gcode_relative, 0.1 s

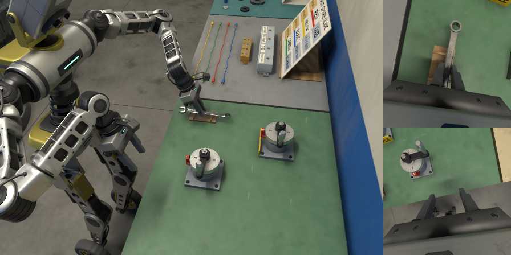R 408 -169 1071, 38 6 -92, 15 -99 0, 58. L 449 251 903, 45 3 -89, 15 -99 4, 17. Base. Camera 798 -647 1780, -29 64 -71, 93 37 -4

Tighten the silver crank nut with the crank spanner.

T2 G91 G1 X-2.3 Y2.1 Z-6.3 A0.0 B0.0 C0.0 S0.0
